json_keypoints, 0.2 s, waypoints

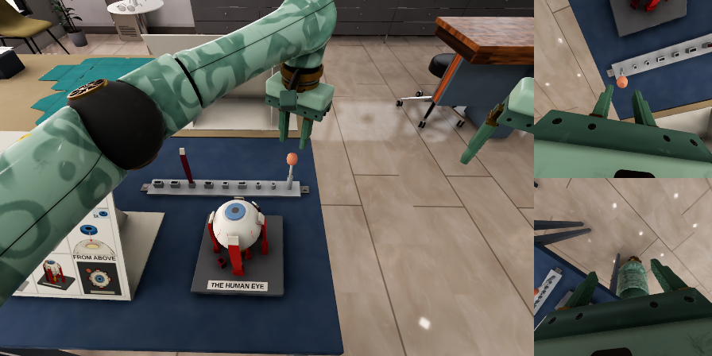R 455 -353 220, 1 -1 -100, -56 -83 0, 93. L 588 -42 162, 0 1 -100, 49 87 1, 34. Base. Camera 180 2 489, 67 2 -74, 3 -100 0
{"right": {"points": [453.7, -351.9, 339.8, 486.7, -305.9, 219.8, 422.9, -399.4, 219.8]}, "left": {"points": [588.0, -43.0, 282.4, 600.8, -18.1, 162.7, 574.2, -65.4, 162.2]}, "base": [0.0, 0.0, 0.000]}

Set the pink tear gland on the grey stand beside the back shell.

{"right": {"points": [453.4, -351.4, 340.3, 486.4, -305.4, 220.3, 422.7, -398.9, 220.2]}, "left": {"points": [582.7, -43.1, 252.4, 598.4, -13.9, 132.7, 566.7, -69.9, 132.2]}, "base": [0.6, 0.0, 0.000]}
